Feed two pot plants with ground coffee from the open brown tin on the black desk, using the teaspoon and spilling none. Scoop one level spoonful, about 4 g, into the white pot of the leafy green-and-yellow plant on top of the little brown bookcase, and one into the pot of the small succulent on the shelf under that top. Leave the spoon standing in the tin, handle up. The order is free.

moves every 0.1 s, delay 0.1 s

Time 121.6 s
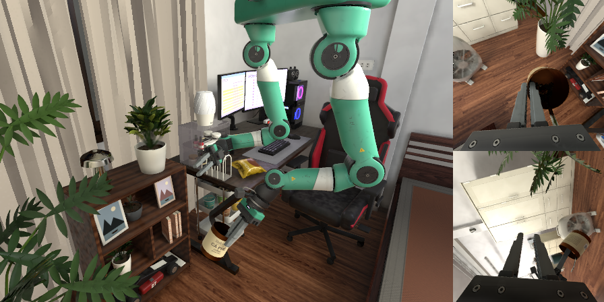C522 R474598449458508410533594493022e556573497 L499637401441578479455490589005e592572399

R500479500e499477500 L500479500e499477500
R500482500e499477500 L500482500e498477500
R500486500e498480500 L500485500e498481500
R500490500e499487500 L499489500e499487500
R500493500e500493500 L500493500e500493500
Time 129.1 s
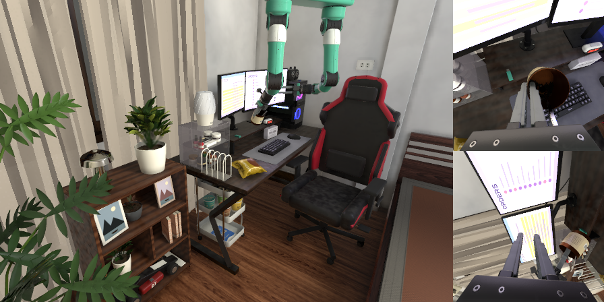C522 R596564701405508529498594466022e655536627 L552603670471577556582490556005e563535578

hold
hold
hold
hold
hold
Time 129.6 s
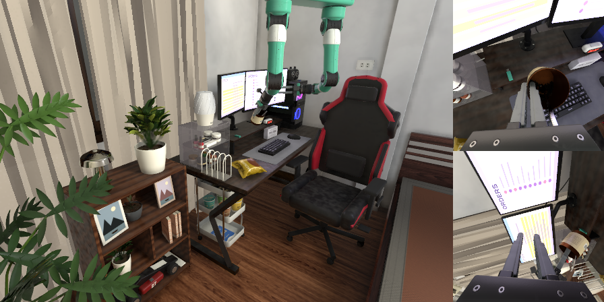C522 R596564701405508529498594466022e655536628 L552603670471577556582490556005e563535578

hold
hold
hold
hold
hold
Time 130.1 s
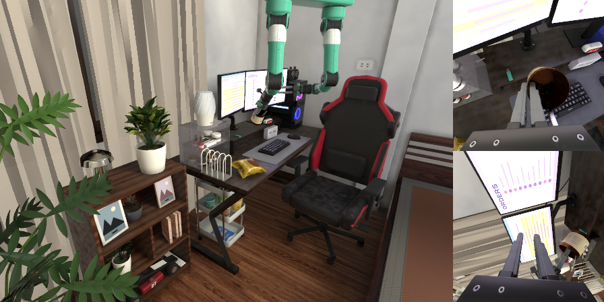C522 R596564701405508529498594466022e655536628 L552603670471577556582490556005e563535578

hold
hold
hold
hold
hold
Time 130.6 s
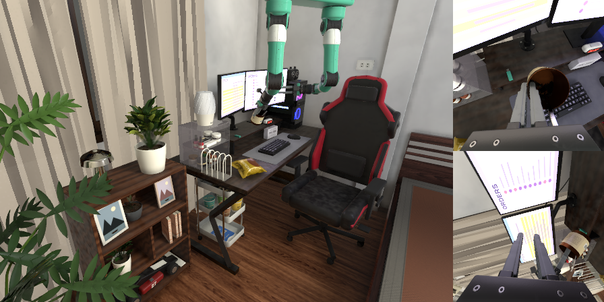C522 R596564701405508529498594466022e655536628 L552603670471577556582490556005e563535578

hold
hold
hold
hold
hold
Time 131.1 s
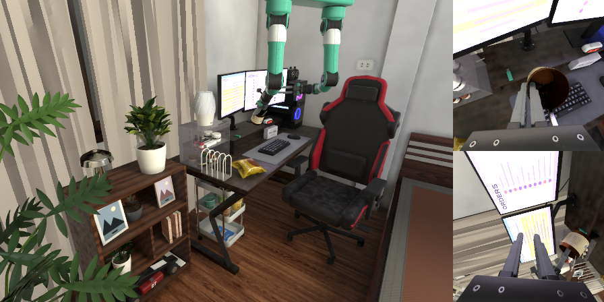C522 R596564701405508529498594466022e655536628 L552603670471577556582490556005e563535578

hold
hold
hold
hold
hold
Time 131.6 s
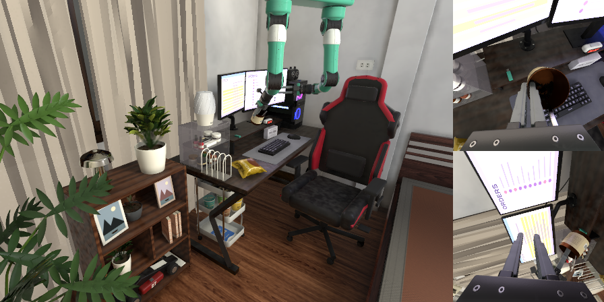C522 R596564701405508529498594466022e655536628 L552603670471577556582490556005e563535578

hold
hold
hold
hold
hold
